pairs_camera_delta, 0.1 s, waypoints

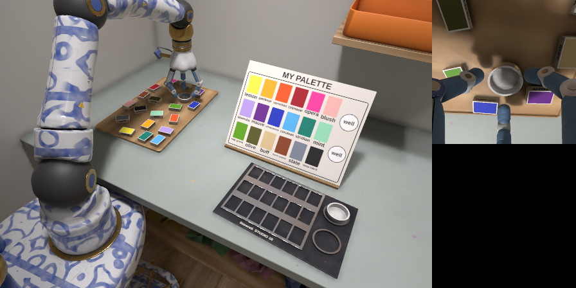R -109 -182 989, -3 76 65, 79 -38 48, 56, tips 0 -36 147, 31 18 147, -31 18 147. Base. Camera 540, 4 -77 -64

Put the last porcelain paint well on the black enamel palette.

position x=+1 y=+8 z=+7 grip=-1 thumb thumb_x=+0 thumb_y=+0 thumb_z=+0 index index_x=+0 index_y=-1 index_z=+0 middle middle_x=+0 middle_y=-1 middle_z=+0 | base forward=+0 left=+0 turn_left=+0.0
